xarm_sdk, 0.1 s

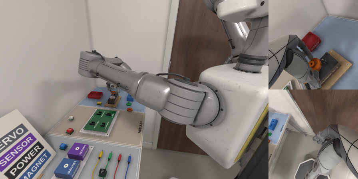R 236 -334 388, -3 74 -67, 70 -46 -55, 104, tips 9 -10 133, 25 112 135, 7 113 135, -11 113 131. L 738 195 81, 1 1 -100, -80 -60 -2, 20, tips 16 -25 122, 17 -75 123, 7 -48 70, -11 -46 62. Base. Camera -97 487 534, 78 -45 -44, -49 -87 3
right.set_servo_cartesian([235.9, -334.2, 388.0, -140.6, -30.3, 33.9])
right.set_gripper_position(850)
right.move_thumb(8.7, -10.1, 133.0)
right.move_index(24.9, 112.3, 134.9)
right.move_middle(6.5, 112.7, 135.3)
right.move_ring(-11.4, 113.2, 131.3)
left.set_servo_cartesian([738.1, 195.2, 81.0, -179.1, 0.0, -52.9])
left.set_gripper_position(166)
left.move_thumb(15.5, -25.2, 122.0)
left.move_index(17.2, -75.2, 123.5)
left.move_middle(6.6, -48.0, 69.7)
left.move_ring(-10.8, -46.0, 61.7)
base.move(0.0, 0.0, 0.0)

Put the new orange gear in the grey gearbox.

right.set_servo_cartesian([236.4, -334.2, 387.9, -140.6, -30.2, 33.9])
right.move_thumb(8.8, -9.9, 133.1)
right.move_index(24.9, 112.2, 134.9)
right.move_middle(6.5, 112.7, 135.4)
right.move_ring(-11.4, 113.0, 131.4)
left.set_servo_cartesian([739.1, 196.6, 77.9, -179.1, 0.0, -52.8])
left.set_gripper_position(44)
left.move_thumb(15.5, -30.1, 121.0)
left.move_index(17.5, -70.5, 122.2)
left.move_ring(-10.7, -46.0, 61.6)
